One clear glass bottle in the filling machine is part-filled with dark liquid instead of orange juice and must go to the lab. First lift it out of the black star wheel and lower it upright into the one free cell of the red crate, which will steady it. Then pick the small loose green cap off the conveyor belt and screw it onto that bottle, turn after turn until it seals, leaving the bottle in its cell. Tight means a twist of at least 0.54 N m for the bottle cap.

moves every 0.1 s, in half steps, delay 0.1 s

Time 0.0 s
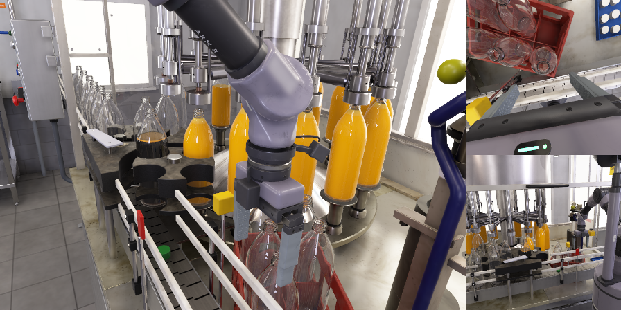C522 R516588355500600500551500414110e459473323

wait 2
R500498500e497504499
Re493508497
Re492512495
Re491516494
Re490520495
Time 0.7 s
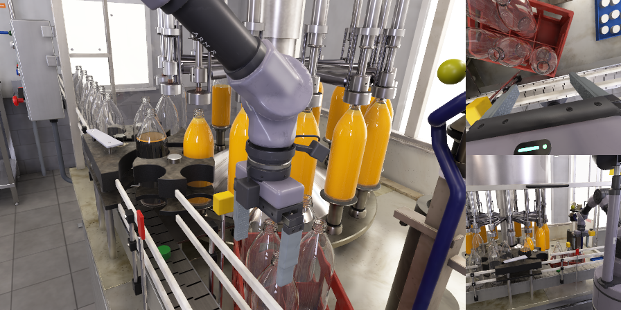C522 R516587355500600500551500414110e458476322

Re489522493
Re489526493
Re486528492
Re486530492
Re489530493
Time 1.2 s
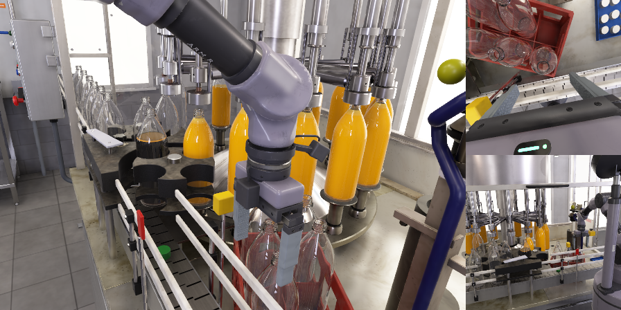C522 R516587355500600500551500414110e454483320

Re489530493
Re490532495
Re490530495
Re492526495
R500502500e495522496
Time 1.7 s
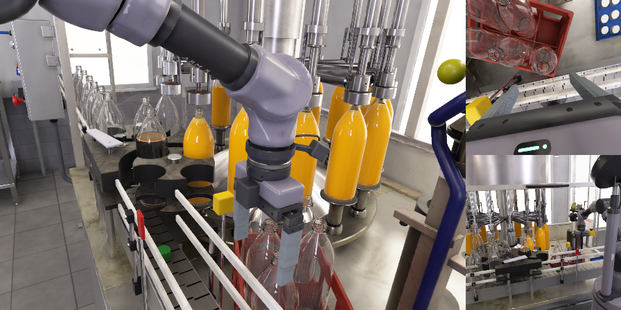C522 R516587355500600500551500414110e451491318

Re496518498
hold
Re500508500
hold
hold
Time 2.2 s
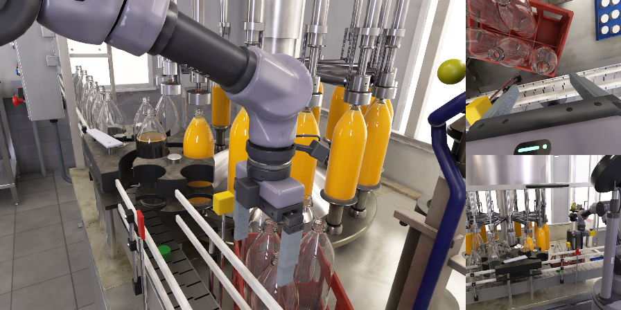C522 R516587355500600500551500414110e450494318

hold
hold
R501478502503496498460
R499452503508490497500
R496428505512482497500
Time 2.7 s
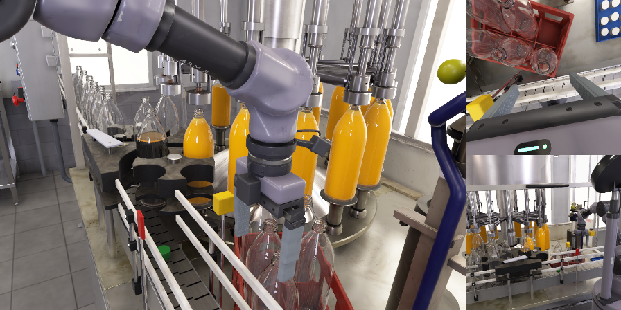C522 R516582355501600503554502416110e448492316

R494412513516478495500
R483410534521472492500
R467420553525468491500
R453442572525466491500
R446462583525466491500
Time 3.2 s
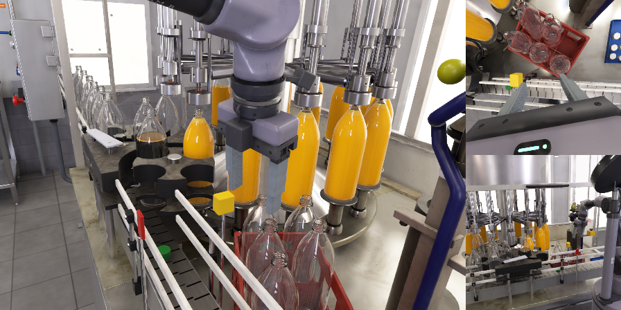C522 R509561366505597523575512435070e437485310

R439476592526466493500
R438482593526466493500
R438486593526466493500
R436486594526468493500
R435486592526468493500
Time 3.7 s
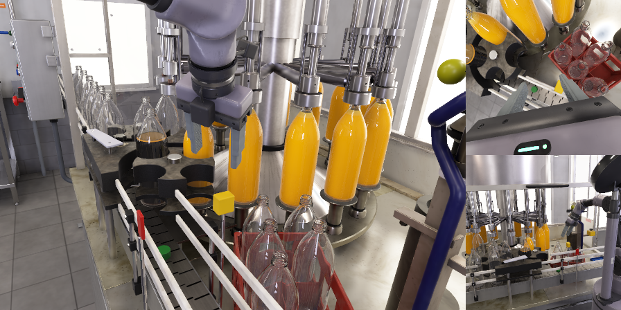C522 R492555391501589546592517465070e429483311

R435484592526468493500
R437484591526468493500
R435486592525468491500
R434484591525466491500
R434484591526466493500
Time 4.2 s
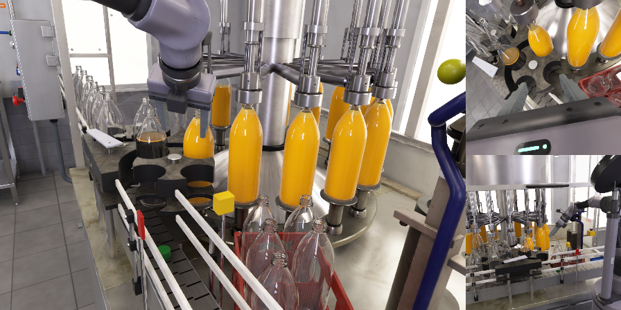C522 R474550416491577563599513498070e427483315

R434486591526468493500
R436484590526468493500
R437484584525470494500
R443486575523472495500
R456492558518478496500
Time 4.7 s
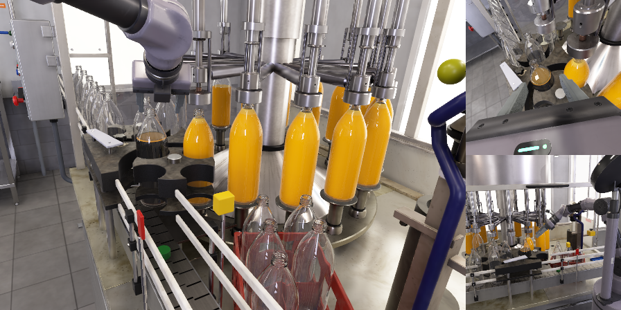C522 R457546439476563574596503529070e429487324

R470494540514486496500
R484498519509492499500
R494500506
hold
hold
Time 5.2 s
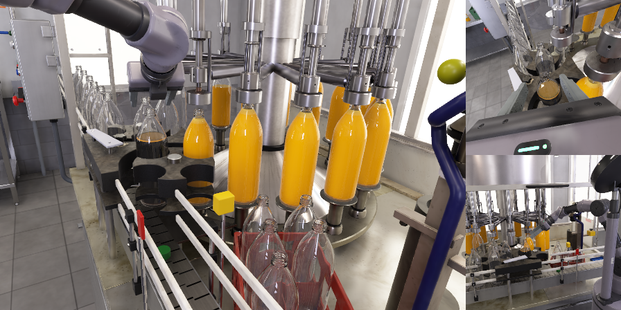C522 R453545444471559576593500536070e430488327

R493514519500500500478
R488528538
R485538552
R485538552
R486530542
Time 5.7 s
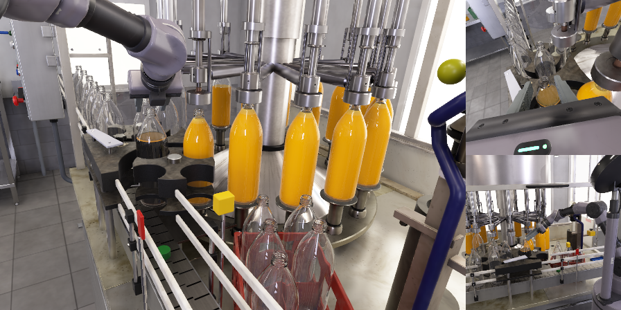C522 R449552454471559575593500536048e431493335

R490522530
R495512515
hold
R500500500
hold
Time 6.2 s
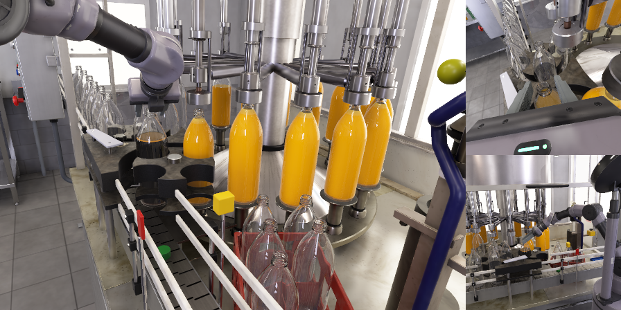C522 R448555458471559576593500536048e432495338

R500500500500502500460
R500500500500500500460
R500500500500500500460
hold
hold
